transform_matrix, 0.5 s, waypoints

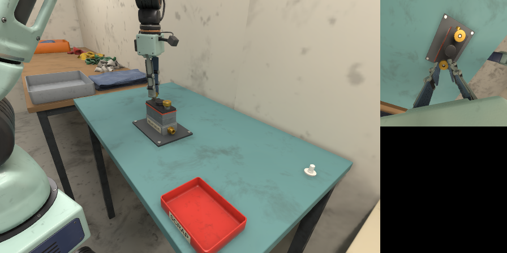R 515 105 988, 0 0 -100, -93 -38 0, 25. Base. Camera -9 -376 1220, 75 46 -47, 54 -84 3
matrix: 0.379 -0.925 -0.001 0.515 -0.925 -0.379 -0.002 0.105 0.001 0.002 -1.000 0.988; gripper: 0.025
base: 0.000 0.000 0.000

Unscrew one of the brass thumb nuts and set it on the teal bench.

matrix: 0.996 -0.092 0.001 0.515 -0.092 -0.996 -0.002 0.105 0.001 0.002 -1.000 0.988; gripper: 0.020
